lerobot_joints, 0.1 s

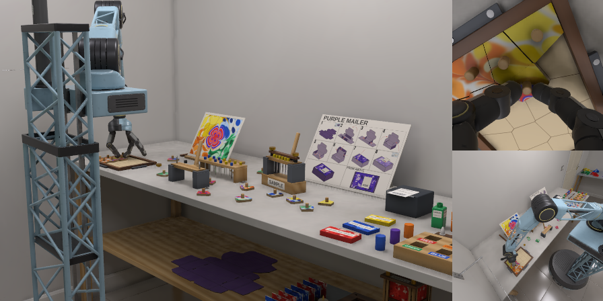R joints -59 66 -1 82 0 32 86, 464 639 39, 2 -1 -100, 88 -47 2, 11, tips 0 -19 175, 30 107 170, 0 15 178, -30 108 170. Torso joints 680. Camera -823 -1824 583, 61 77 -19, 79 -62 0
{"j1.pos": -58.8, "j2.pos": 66.1, "j3.pos": -1.0, "j4.pos": 81.8, "j5.pos": -0.5, "j6.pos": 32.1, "j7.pos": 86.5, "grip.pos": 7, "thumb_x.pos": 0.0, "thumb_y.pos": -18.9, "thumb_z.pos": 175.1, "index_x.pos": 30.3, "index_y.pos": 106.8, "index_z.pos": 170.1, "middle_x.pos": 0.0, "middle_y.pos": 15.0, "middle_z.pos": 178.4, "ring_x.pos": -30.3, "ring_y.pos": 107.7, "ring_z.pos": 170.0, "t1.pos": 680.3}

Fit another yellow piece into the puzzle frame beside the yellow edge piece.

{"j1.pos": -58.8, "j2.pos": 64.6, "j3.pos": -1.1, "j4.pos": 82.8, "j5.pos": -0.4, "j6.pos": 32.6, "j7.pos": 86.4, "grip.pos": 19, "thumb_x.pos": 0.0, "thumb_y.pos": -29.9, "thumb_z.pos": 176.1, "index_x.pos": 30.3, "index_y.pos": 115.8, "index_z.pos": 164.1, "middle_x.pos": 0.0, "middle_y.pos": 26.0, "middle_z.pos": 178.4, "ring_x.pos": -30.3, "ring_y.pos": 115.7, "ring_z.pos": 164.0, "t1.pos": 680.4}
